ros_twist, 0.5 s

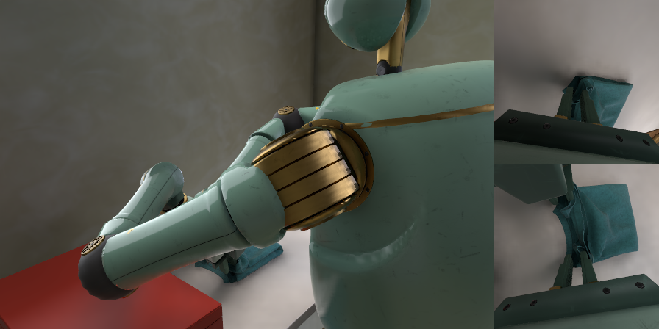R 396 76 824, 28 -34 -90, 0 -93 36, 16. L 509 77 823, 1 -36 -93, 0 -93 36, 16. Base. Camera -160 602 1312, 65 -70 -32, -74 -67 -3

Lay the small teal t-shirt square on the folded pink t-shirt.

right_twist: {linear: {x: 0.001, y: 0.025, z: 0.003}, angular: {x: 0.15, y: -0.01, z: -0.01}}
right_gripper: {position: 0.016}
left_twist: {linear: {x: 0.001, y: 0.024, z: 0.004}, angular: {x: 0.14, y: 0.01, z: 0.00}}
left_gripper: {position: 0.016}
cmd_vel: {linear: {x: 0.000, y: 0.000}, angular: {z: 0.000}}
